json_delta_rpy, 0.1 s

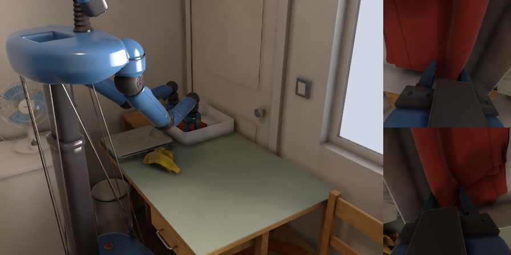R 641 28 45, 13 20 -97, 97 -23 8, 55. L 682 206 45, 9 -2 -100, -97 23 -9, 52. Base. Camera -717 -1399 949, 63 66 -41, 72 -70 -2

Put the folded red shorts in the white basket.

{"left": {"grip": 0.59}}
